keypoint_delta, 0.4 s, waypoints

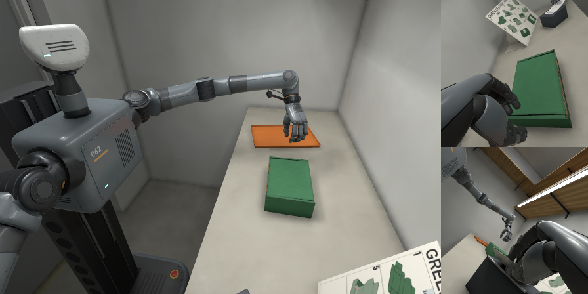R -39 537 149, 28 60 75, 21 -80 56, 0, tips 17 40 123, 24 57 125, 6 53 124, -13 50 121. L 277 468 818, -7 100 -2, -28 0 96, 31, tips 17 -23 123, 26 -70 125, 6 -70 125, -15 -70 121. Base. Camera 1483, -1 53 85, 100 3 0

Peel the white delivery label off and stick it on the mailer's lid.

R511450506500500499500500499t501506498i499494498m500498499r500500500 L499499501503501494500501503t500500500i500500500m500500500r500500500 B500500499
